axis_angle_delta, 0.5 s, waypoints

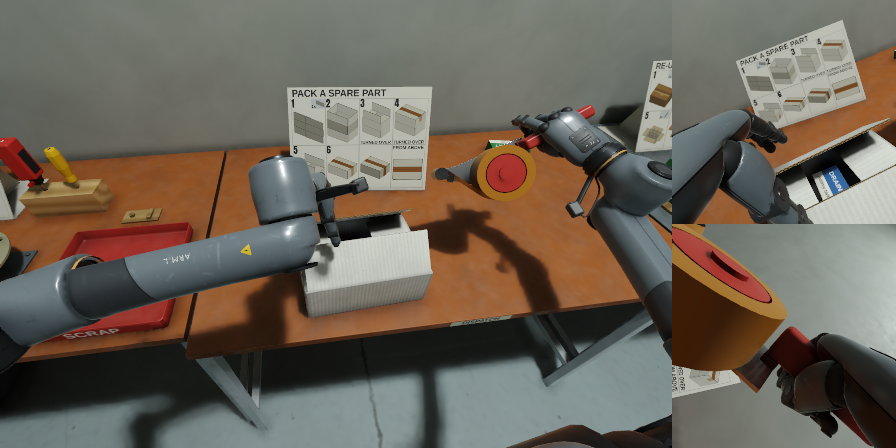R 602 -567 1113, 90 -15 -40, 42 56 72, 0, tips 30 73 97, 27 82 126, 6 32 77, -11 23 73. L 532 -112 1038, 5 -31 -95, -100 6 -7, 91, tips 17 7 124, 29 -101 125, 6 -100 125, -17 -100 121. Base. Head -14 46. Camera 129 -21 1444, 67 -17 -72, -25 -97 0

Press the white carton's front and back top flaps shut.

right position: -1.5 3.4 2.3; rotation: -0.60 -0.62 0.51 32.0; thumb: 0.3 1.9 -2.2; index: 0.0 -0.2 0.0; middle: 0.0 0.0 -0.6; ring: 0.0 -0.2 -0.2
left position: -0.1 0.0 0.0; thumb: 0.0 0.0 0.0; index: 0.0 0.0 0.0; middle: 0.0 0.0 0.0; ring: 0.0 0.0 0.0
base: 0.0 0.0 0.0
